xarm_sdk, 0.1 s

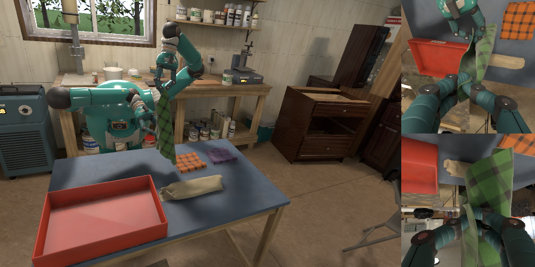R 510 106 213, 82 30 -49, -35 93 -1, 0, tips 0 -5 142, 12 8 145, -12 6 144. L 518 134 415, 33 -19 -93, 1 98 -20, 0, tips 0 0 145, 12 -6 148, -12 -5 147. Base. Camera 1376 -113 689, -79 40 -46, 40 91 11
right.set_servo_cartesian([510.4, 105.6, 212.5, -178.5, 60.8, -157.9])
right.set_gripper_position(0)
right.move_thumb(0.0, -4.6, 142.2)
right.move_index(11.5, 7.8, 144.6)
right.move_middle(-11.5, 6.3, 143.9)
left.set_servo_cartesian([518.1, 134.1, 415.5, -168.0, 18.7, -176.7])
left.set_gripper_position(0)
left.move_thumb(0.0, 0.1, 144.6)
left.move_index(11.5, -5.7, 148.3)
left.move_middle(-11.5, -5.0, 147.0)
base.move(0.0, 0.0, 0.0)

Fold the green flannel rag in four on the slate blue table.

right.set_servo_cartesian([505.4, 96.7, 212.9, -178.9, 59.8, -152.8])
right.move_thumb(0.0, 10.3, 133.3)
right.move_index(11.5, -4.9, 138.4)
right.move_middle(-11.5, -4.7, 138.5)
left.set_servo_cartesian([513.8, 133.7, 413.9, -169.8, 19.5, -183.2])
left.move_thumb(0.0, -21.5, 131.2)
left.move_index(11.5, 15.6, 136.8)
left.move_middle(-11.5, 13.0, 137.3)
